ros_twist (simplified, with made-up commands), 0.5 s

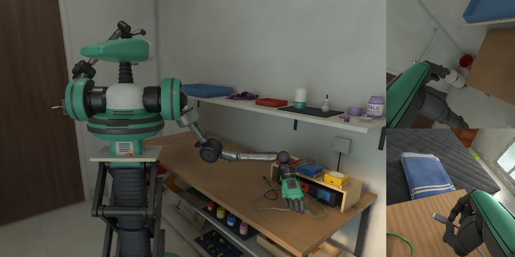R -214 -724 50, -4 -24 -97, -99 17 0, 0, tips 18 36 106, 19 52 108, 7 45 65, -10 42 58, -22 41 52. L 484 77 625, 0 0 -100, -100 0 0, 96, tips 15 12 123, 21 -106 124, 4 -106 125, -13 -107 122, -28 -104 102. Base. Camera -1097 -320 636, 97 2 -26, 2 -100 -1

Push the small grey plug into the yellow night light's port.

right_twist: {linear: {x: 0.080, y: -0.087, z: 0.083}, angular: {x: 0.05, y: 0.01, z: 0.94}}
right_gripper: {position: 0.000}
right_thumb: {thumb_x: -0.001, thumb_y: -0.002, thumb_z: 0.000}
right_index: {index_x: -0.002, index_y: 0.000, index_z: 0.000}
right_middle: {middle_x: 0.000, middle_y: 0.000, middle_z: 0.000}
right_ring: {ring_x: 0.000, ring_y: 0.000, ring_z: 0.000}
right_little: {little_x: 0.000, little_y: 0.000, little_z: 0.000}
left_twist: {linear: {x: 0.000, y: 0.000, z: 0.000}, angular: {x: 0.00, y: 0.00, z: 0.00}}
left_gripper: {position: 0.096}
left_thumb: {thumb_x: 0.000, thumb_y: 0.000, thumb_z: 0.000}
left_index: {index_x: 0.000, index_y: 0.000, index_z: 0.000}
left_middle: {middle_x: 0.000, middle_y: 0.000, middle_z: 0.000}
left_ring: {ring_x: 0.000, ring_y: 0.000, ring_z: 0.000}
left_little: {little_x: 0.000, little_y: 0.000, little_z: 0.000}
cmd_vel: {linear: {x: 0.000, y: 0.000}, angular: {z: 0.000}}
